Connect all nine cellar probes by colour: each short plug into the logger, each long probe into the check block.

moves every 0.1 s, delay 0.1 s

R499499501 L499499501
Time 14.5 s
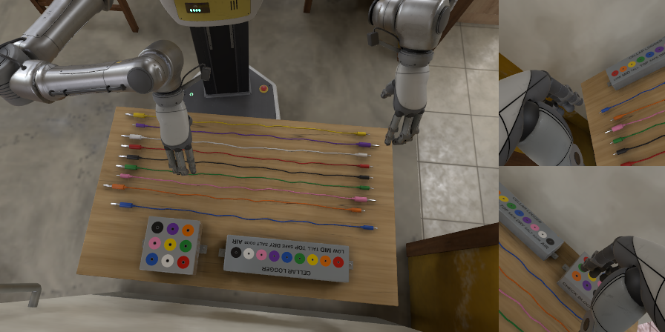C572 R462702330500600500507500400104t509490633i525612635m507613635r489613631e373661357 L583688343500600500492500600104t509510633i525388635m507387635r489387631e627679433

R499497501 L499497501
R499492501e500494500 L499491501e499493498
R499485501e500486500 L499484502e499486498
R499478502e500480500 L498477502e499480497
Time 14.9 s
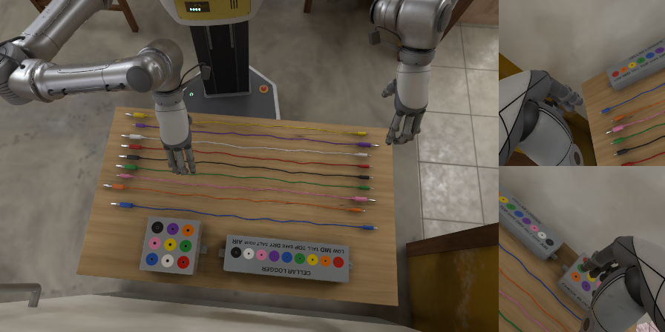C572 R463700330500600500507500400104t509490633i525612635m507613635r489613631e373659357 L583685343500600500492500600104t509510633i525388635m507387635r489387631e627678432

R498473502e500478500 L498473502e499477496
R498473501e500477500 L499473501e499476497
R499475500e501477500 L499475501e499478498
R499477501e501478500 L499476501e499479498
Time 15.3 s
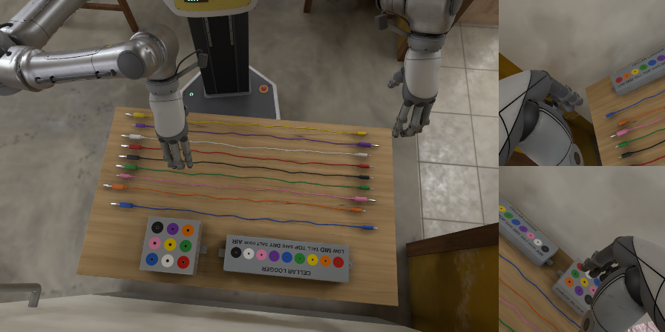C572 R462689330500600500507500400104t509490633i525612635m507613635r489613631e373650357 L583675343500600500492500600104t509510633i525388635m507387635r489387631e627668432

R499476501e501478500 L499476501e499478497
R499479502e500481500 L499479501e499480498
R499480501e500482500 L499480502e499482498
R499482501e500483500 L499481502e499483498
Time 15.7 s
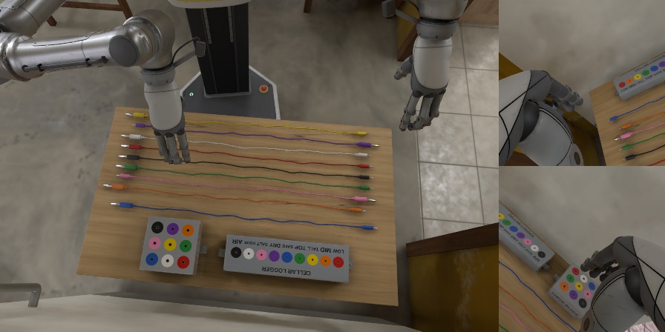C572 R462680330500600500507500400104t509490633i525612635m507613635r489613631e374640357 L583666343500600500492500600104t509510633i525388635m507387635r489387631e627659432

R499483501e500484500 L499481501e499484497
R499484502e500486500 L498483501e499485498
R498485501e500487499 L498485501e499486498
R498489501e500489499 L499489502e500489500
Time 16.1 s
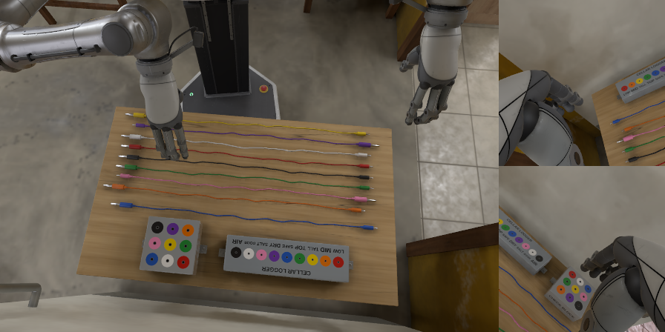C572 R463673330500600500507500400104t509490633i525612635m507613635r489613631e374633357 L583659343500600500492500600104t509510633i525388635m507387635r489387631e627651432

L499495502
hold
hold
hold
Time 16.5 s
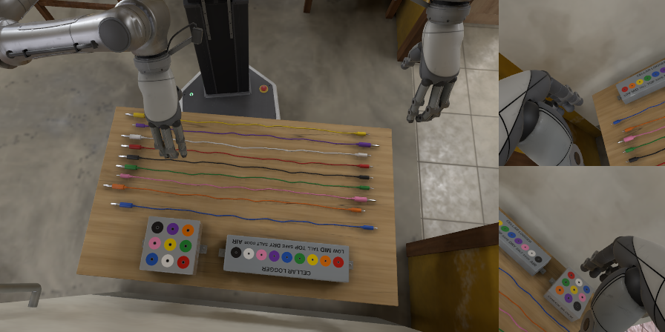C572 R462672330500600500508500400104t509490633i525612635m507613635r489613631e373630357 L583657343500600500492500600104t509510633i525388635m507387635r489387631e627648433

hold
B501503498
B503511493
B507525485
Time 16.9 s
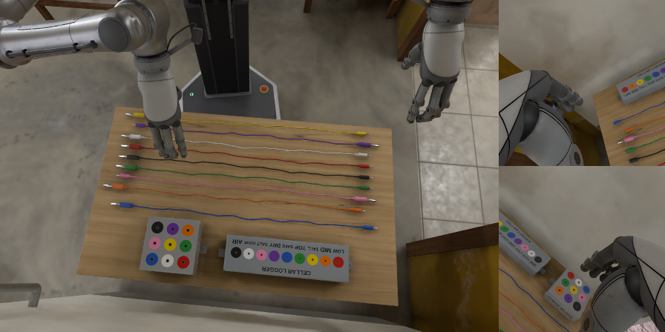C572 R462671330500600500507500400104t509490633i525612635m507613635r489613631e374630357 L583657342500600500492500600104t509510633i525388635m507387635r489387631e627648433

B511538478
B514548472
B515553468
B516556467
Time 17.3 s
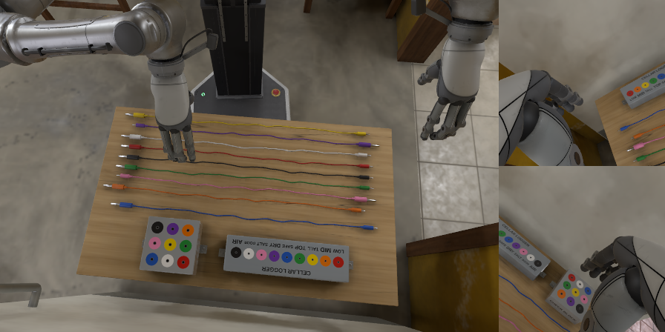C572 R470672327500600500500500400104t509490633i525612635m507613635r489613631e382630360 L591657331500600500499500600104t509510633i525388635m507387635r489387631e639648420

B516554467
B514548471
B511538477
B507527484
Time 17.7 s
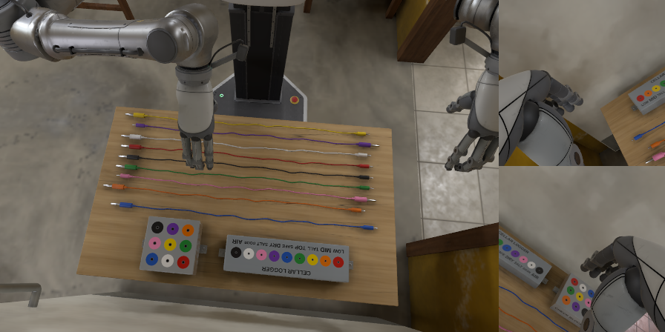C572 R480672323500600500491500400104t509490633i525612635m507613635r489613631e394630364 L601657316500600500508500600104t509510633i525388635m507387635r489387631e656648400

R497499503 B503513492
hold
hold
hold
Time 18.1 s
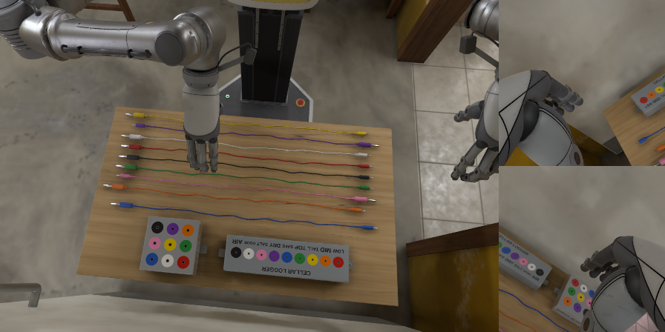C572 R481672322500600500489500401104t509490633i525612635m507613635r489613631e398630366 L602657313500600500511500599104t509510633i525388635m507387635r489387631e662648393

hold
hold
L502500500
hold
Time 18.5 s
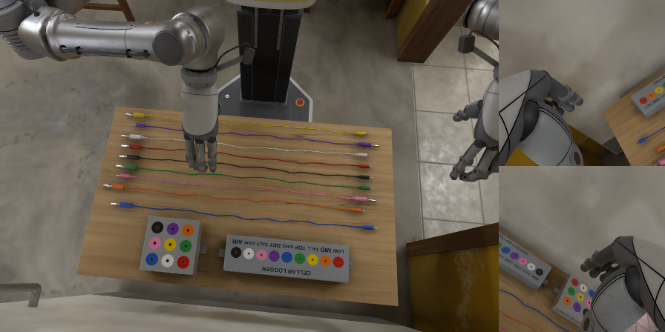C572 R481672322500600500489500401104t509490633i525612635m507613635r489613631e399630365 L602657313500600500511500599104t509510633i525388635m507387635r489387631e662648393

hold
hold
hold
hold
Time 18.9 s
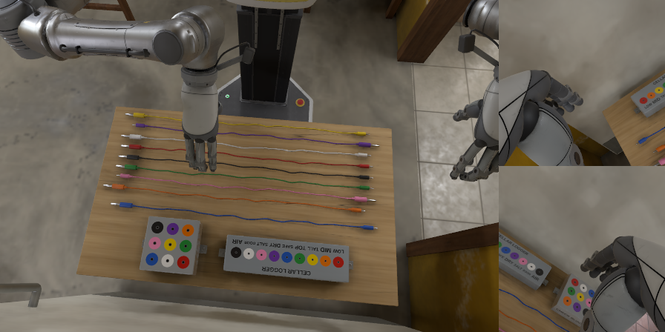C572 R481672322500600500489500401104t509490633i525612635m507613635r489613631e399630365 L602657313500600500511500599104t509510633i525388635m507387635r489387631e662648393

Li498500500m499513500r500505501
Li495500500m498542489r499529498
Li493500500m499560463r499563474
Li494500500m501547448r500561447
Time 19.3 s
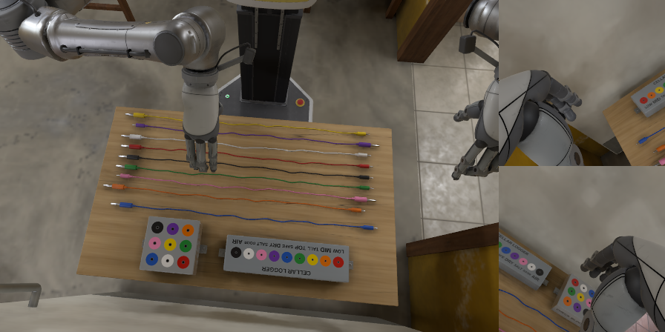C572 R481672322500600500489500401104t509490633i525612635m507613635r489613631e399630365 L602657313500600500511500599091t509510633i521388635m505419629r487408631e662648393

Lm502521459r506534449
Lm501504481r502506470
Lr500501491
Lr500500494
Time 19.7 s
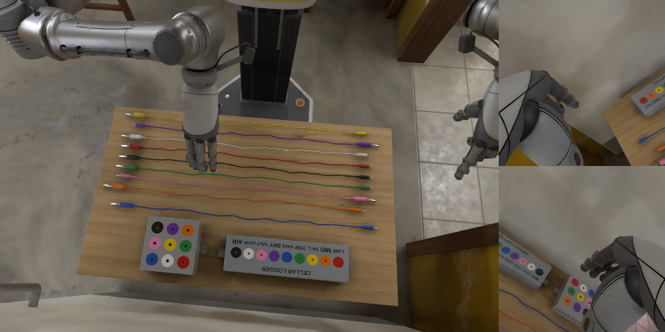C572 R481672322500600500489500401104t509490633i525612635m507613635r489613631e399630365 L602657313500600500511500599074t509510633i517388634m507453581r490457576e662648393

hold
Ri499500500m500498500
Ri497500500m499479498r499489501
Ri494500500m498453484r499455493
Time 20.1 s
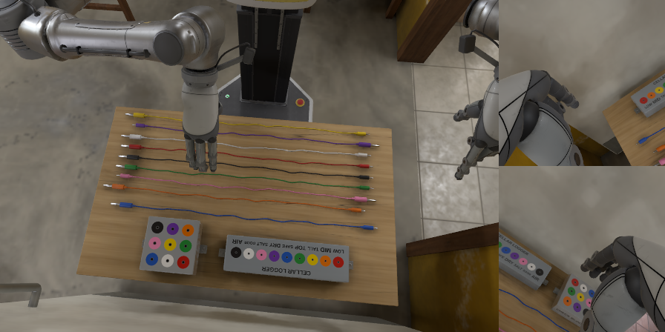C572 R481672322500600500489500401104t509490633i524612635m506611635r489613631e399630365 L602657313500600500511500599074t509510633i517388634m506453581r490457571e662648393

Ri493500500m500442458r500437468
Rm501460454r501448444
Rm502484468r502477451
Rm501496488
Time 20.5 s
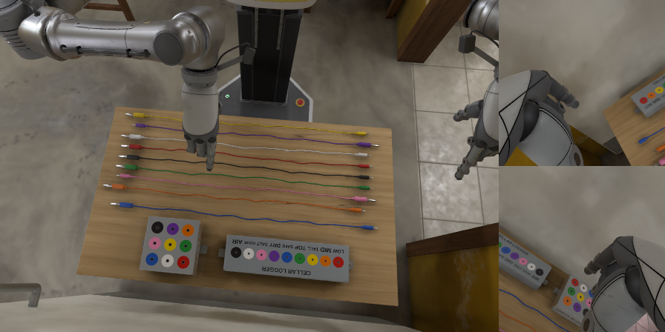C572 R481672322500600500489500401074t509490633i517611635m506549591r489544587e399630365 L602657313500600500511500599074t509510633i517388634m506453581r490457571e662648393

Rm500499493r500500492
Rm500500495r500500497
hold
R500501503500500499500
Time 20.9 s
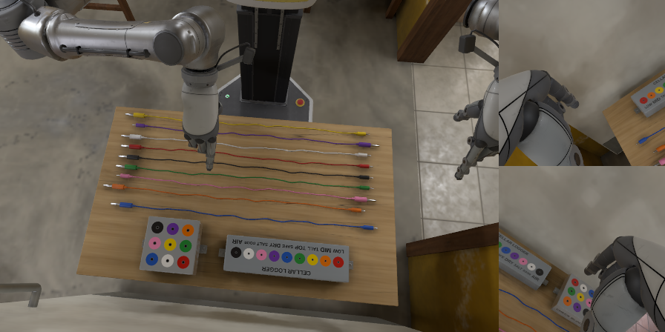C572 R481672322500600500489500401073t509490633i517611635m507547581r489543572e399630365 L602657313500600500511500599074t509510633i517388634m506453581r490457571e662648393

R504504505502500496500
R510507509505501491500e497508501
R516511514507502486500e496510502
R521513519510502482500e495513503
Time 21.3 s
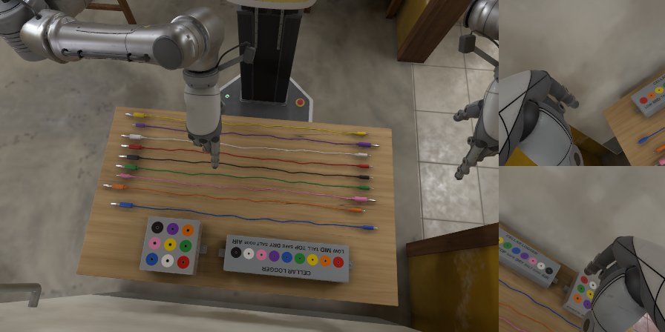C572 R485674325509600505488506401073t509490633i517611635m507547580r489543571e398632365 L602657313500600500511500599074t509510633i517388634m506453581r490457571e662648393

R526514523513504477500e495519503
R531512528517506473500e492522505
R535507531520508469500e493525506
R537499532524511465500e492527508
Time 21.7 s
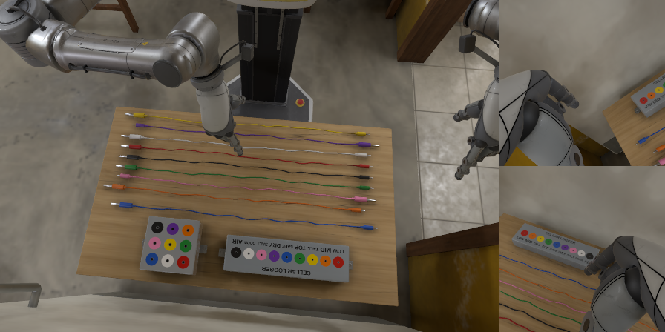C572 R499679335542588522488529405073t509490633i517610635m507547580r489543571e396638367 L602657313500600500511500599074t509510633i517388634m506453581r490457571e662648393

R538491530528514462500e490530510
R536480524531517460500e489529512
R532471516535519459500e491529512
R525462505537522458500e492531513
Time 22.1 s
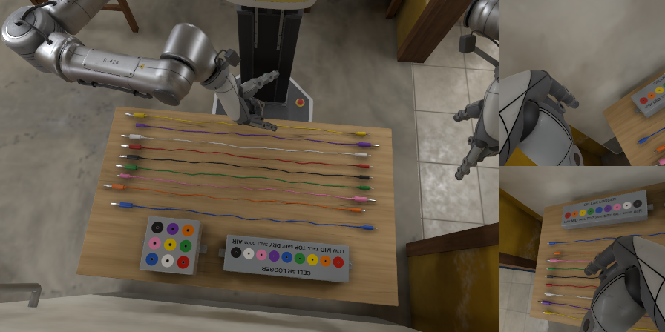C572 R517672346585540534496569428073t509490633i517610635m507547580r489543571e393649370 L602657313500600500511500599074t509510633i517388634m506453581r490457571e662648393

R516456491539524457500e493531514
R505454477541525456500e493530515
R493457463542527455500e492530516
R479463451543528455500e494530516
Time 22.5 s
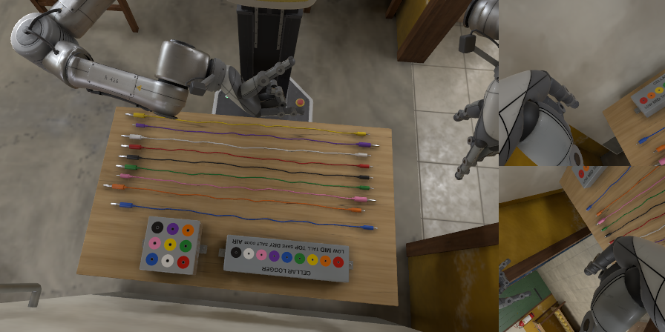C572 R523651339595470503530591471073t509490633i517610635m507547580r489543571e390659375 L602657313500600500511500599074t509510633i517388634m506453581r490457571e662648393

R465472442543529455500
R452485436542530455500
R440499436540531455500
R430515438538532456500e498526516
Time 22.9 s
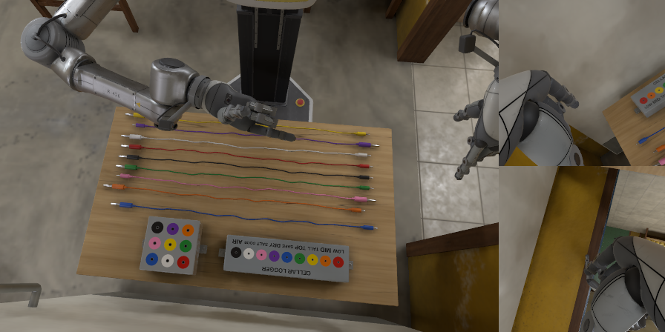C572 R506640311550438440577564498073t509490633i517610635m507547580r489543571e387669381 L602657313500600500511500599074t509510633i517388634m506453581r490457571e662648393

R423530444536533456500e498523515
R418543454534535457500e499522514
R416554466531536460500e500521514
R417563479528537463500e500519514
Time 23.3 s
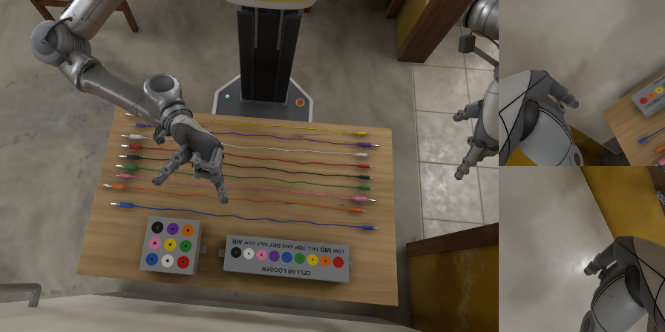C572 R470655288481469407596514475073t509490633i517610635m507547580r489543571e386678388 L602657313500600500511500599074t509510633i517388634m506453581r490457571e662648393

R420568493524537465500e501517513
R425569506521538469500e500516512
R430568517519537473500e501515511
R438564525517536477500e502514510
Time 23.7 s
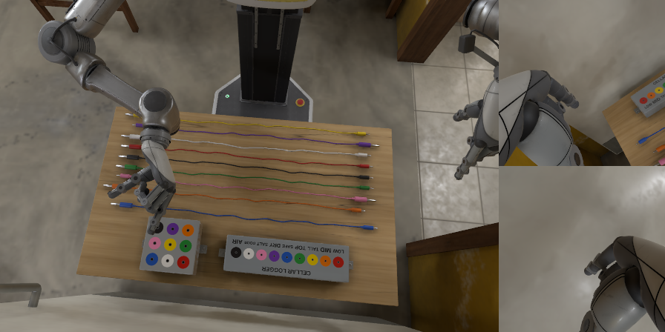C572 R436685287433519428571487430073t509490633i517610635m507547580r489543571e385684394 L602657313500600500511500599074t509510633i517388634m506453581r490457571e662648393

R446558532514535481500e502513509
R455551536512532486500e503511508
R462544537510529489500e502510507
R468536536509526492500e502508506
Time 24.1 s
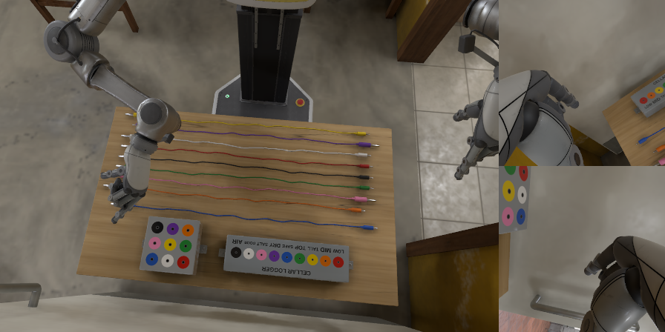C572 R414710302418548471528490405073t509490633i517610635m507547580r489543571e385689400 L602657313500600500511500599074t509510633i517388634m506453581r490457571e662648393

R474530534508523494500e503508504
R480522529506519496500e503506503
R485517523504515498500e502505502
R490511517503511499500e502503501
